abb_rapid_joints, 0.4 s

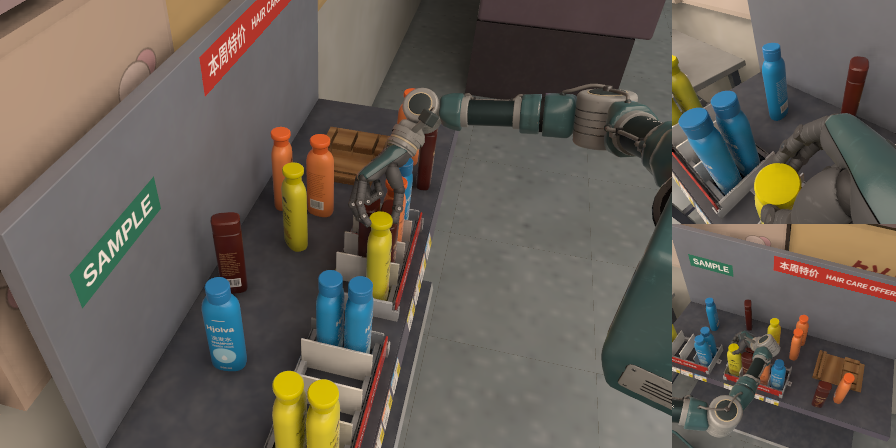R joints 58 53 -67 72 124 -67 -28, 544 -187 220, -45 45 -77, 73 68 -2, 35, tips 15 23 124, 23 75 125, 6 73 125, -10 43 56, -22 42 51. Torso joints 879. Base. Camera 119 600 975, 42 -63 -65, -83 -56 1
MoveAbsJ [58.0,52.7,-66.9,72.1,124.3,-66.7,-27.6], vmax, fine, tool0;
g_MoveTo 35.3;
Set_thumb [15.1,23.4,124.0];
Set_index [23.3,74.6,125.2];
Set_middle [5.9,72.8,124.8];
Set_ring [-10.2,43.0,55.8];
Set_little [-22.0,42.2,50.7];
Set_torso [879.2];
Set_base [0.0,0.0,0.0];

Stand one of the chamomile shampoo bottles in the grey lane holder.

MoveAbsJ [57.0,51.9,-66.7,70.8,124.1,-66.3,-28.9], vmax, fine, tool0;
g_MoveTo 20.5;
Set_thumb [16.2,28.4,123.0];
Set_index [23.3,71.5,124.2];
Set_middle [5.9,70.8,123.9];
Set_ring [-10.5,42.5,56.4];
Set_little [-21.7,42.2,50.6];
